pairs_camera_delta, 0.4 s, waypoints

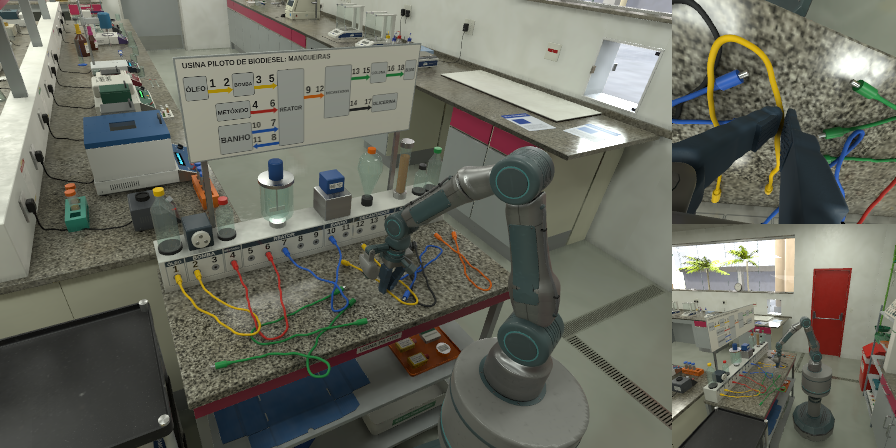R 152 203 1354, -14 82 56, -88 15 -44, 5. Base. Camera 962, 4 -83 -55

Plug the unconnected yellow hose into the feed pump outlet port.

position x=+3 y=+18 z=+2 rotation rx=-0.2 ry=-0.1 rz=+0.4 grip=-5 | base forward=+0 left=+0 turn_left=+0.0
